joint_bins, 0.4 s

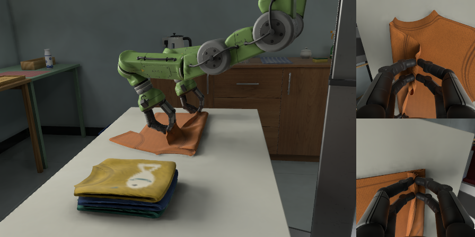R joints -11 5 55 24 120 144 -64, 441 -140 32, -44 -13 -89, -85 -26 46, 0, tips 18 -9 145, 18 6 143, -18 7 144, -18 -8 144. L joints 0 -3 57 36 118 160 -52, 426 166 52, -45 -14 -88, 85 26 -47, 0, tips 19 9 144, 18 -7 143, -18 -8 144, -18 7 143. Torso joints 718. Base. Camera -69 1048 413, 43 -85 -31, -89 -45 -3

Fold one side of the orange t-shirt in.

128 143 115 118 128 128 128 0 128 128 128 128 128 128 128 128 128 128 128 128 129 148 102 122 136 120 132 0 128 128 128 128 128 128 128 128 128 128 128 128 128 128 128 128
